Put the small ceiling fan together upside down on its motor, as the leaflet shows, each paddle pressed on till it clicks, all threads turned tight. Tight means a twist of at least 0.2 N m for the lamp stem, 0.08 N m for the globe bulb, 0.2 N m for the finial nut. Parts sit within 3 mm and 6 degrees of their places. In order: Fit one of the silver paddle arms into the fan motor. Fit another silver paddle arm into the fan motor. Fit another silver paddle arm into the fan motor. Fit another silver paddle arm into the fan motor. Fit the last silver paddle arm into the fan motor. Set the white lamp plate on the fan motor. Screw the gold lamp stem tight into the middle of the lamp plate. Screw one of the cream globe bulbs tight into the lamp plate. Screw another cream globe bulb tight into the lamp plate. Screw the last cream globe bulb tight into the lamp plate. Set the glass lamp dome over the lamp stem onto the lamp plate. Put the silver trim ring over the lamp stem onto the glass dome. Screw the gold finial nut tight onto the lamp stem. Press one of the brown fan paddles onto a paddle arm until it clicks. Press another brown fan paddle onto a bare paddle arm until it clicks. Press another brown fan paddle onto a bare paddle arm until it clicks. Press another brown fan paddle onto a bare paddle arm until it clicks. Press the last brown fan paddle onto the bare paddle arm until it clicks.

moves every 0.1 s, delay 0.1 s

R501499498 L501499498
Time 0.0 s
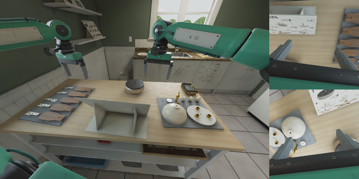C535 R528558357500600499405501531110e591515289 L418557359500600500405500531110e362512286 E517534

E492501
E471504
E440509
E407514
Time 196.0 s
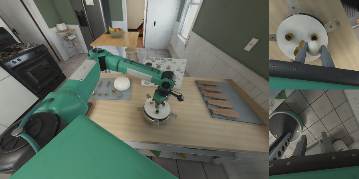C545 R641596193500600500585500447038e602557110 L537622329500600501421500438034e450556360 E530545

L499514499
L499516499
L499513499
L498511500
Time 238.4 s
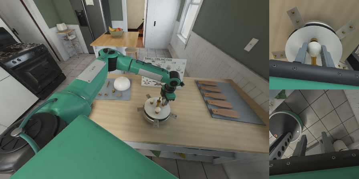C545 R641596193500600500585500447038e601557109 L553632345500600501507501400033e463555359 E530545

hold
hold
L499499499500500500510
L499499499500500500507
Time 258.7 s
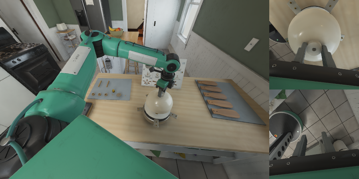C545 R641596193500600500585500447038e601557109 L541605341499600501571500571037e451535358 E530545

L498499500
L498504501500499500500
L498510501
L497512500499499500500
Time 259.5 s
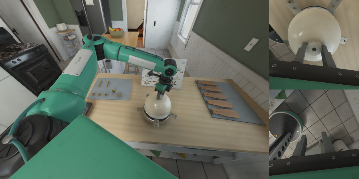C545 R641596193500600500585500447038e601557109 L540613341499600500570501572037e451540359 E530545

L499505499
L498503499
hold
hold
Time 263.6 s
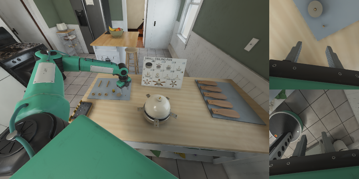C545 R641596193500600500585500447038e602557109 L475640381500600500569500572061e394554347 E530545

L464523521e489505494
L472517515501499500500
L482510509
hold
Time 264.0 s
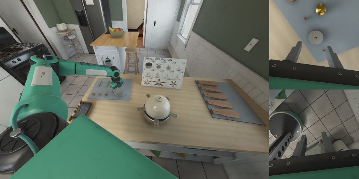C545 R641596193500600500585500447038e602557109 L459651391500600500569500572061e388558343 E530545

L499499500
hold
hold
hold
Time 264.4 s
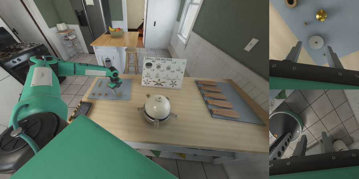C545 R641596193500600500585500447038e602557109 L458652392500600500569500573061e388558343 E530545

hold
L501500499
hold
hold
hold
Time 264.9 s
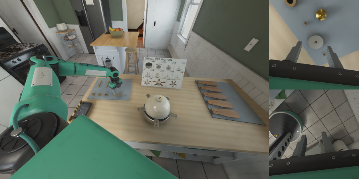C545 R641596193500600500585500447038e602557109 L458652392500600500569500573061e389558343 E530545

L502508500500498500500
L505517500500497500500
L505520500500498501500
L503519500500498500500
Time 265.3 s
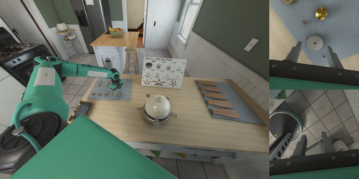C545 R641596193500600500585500447038e602557109 L460657392500600500567500574061e391559345 E530545

L500517500500499500500
L499513499
L499507499
L499502499
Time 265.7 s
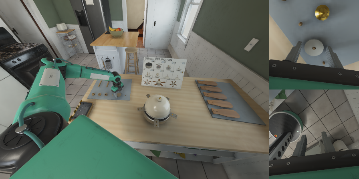C545 R641596193500600500585500447038e602557109 L460664392499600500566501575061e394562346 E530545

hold
L500499499500500500460
L500499499500500500460
L499499499500500500460
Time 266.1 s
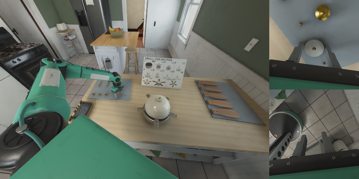C545 R641596193500600500585500447038e602557109 L460664392499600500566501575047e394562346 E530545

L499499500500500500490
L499499500500500500490
L500499499500500500490
hold
hold
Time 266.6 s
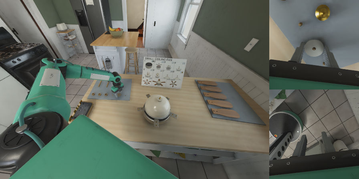C545 R641596193500600500585500447038e602557109 L460664392499600500566501575046e394562347 E530545

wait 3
L499487500e499492500
L501473498
L511462492
L522458485
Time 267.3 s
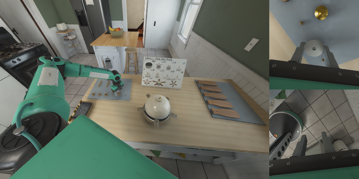C545 R641596193500600500585500447038e602557109 L460658392499600500566501575046e393559346 E530545

L533460479500500500500
L541466474e515489509
L545468472e521486512
L546468471e524487513
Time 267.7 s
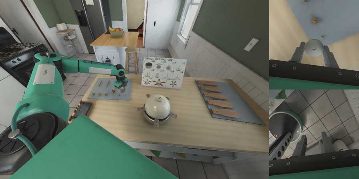C545 R641596193500600500585500447038e602557110 L474642383499600501566500575046e395555347 E530545

L544468471e527487513
L544468472e529487513
L544468471e534487513
L545468471e535484512
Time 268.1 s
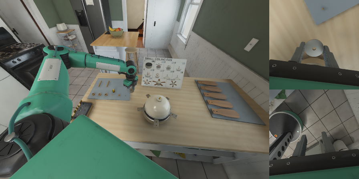C545 R641596193500600500585500447038e602557109 L496626369499600501566500575046e410547354 E530545

L545468472e539483511
L545469471e541482509
L546471470
L546473470
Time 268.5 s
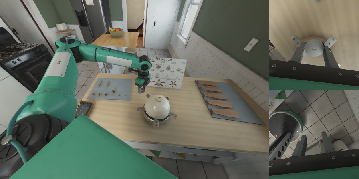C545 R641596193500600500585500447038e602557109 L514614358499600501566500575046e423541357 E530545

L544482472
L541490474e546492502
L533499478e538497501
L523505485e527500500
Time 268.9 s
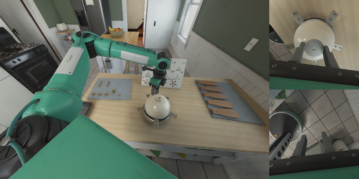C545 R641596193500600500585500447038e602557109 L536606344499600501566500575046e447536358 E530545

L510505492e514502500
hold
L498499500
hold
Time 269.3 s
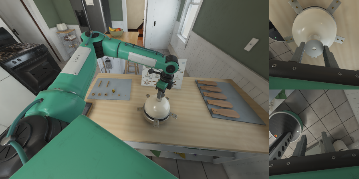C545 R640596193500600500585500447038e601557109 L540608341499600501566500575046e450536358 E530545

hold
L499499499
L498499499
hold
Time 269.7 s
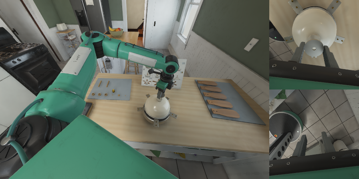C545 R641596193500600500585500447038e601557109 L540608341499600501566500575046e450536358 E530545

hold
hold
hold
L498506500
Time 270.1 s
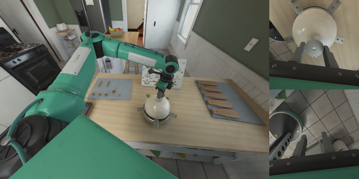C545 R641596193500600500585500447038e602557109 L540608341499600501566500575046e450536358 E530545

L499512500
L499514500
L499513500
L498511500
